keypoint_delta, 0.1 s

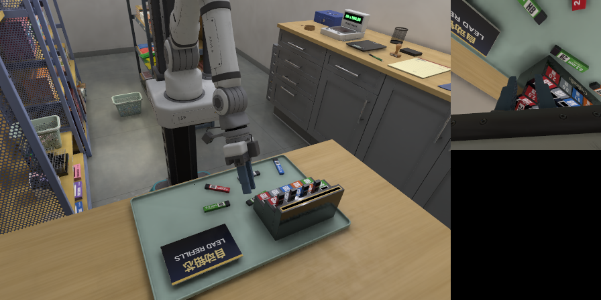R 72 503 502, 24 83 -50, 38 39 84, 26. Base. Camera 1460, 1 61 79, 100 -2 0

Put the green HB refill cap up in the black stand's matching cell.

R499501493473521523466517528
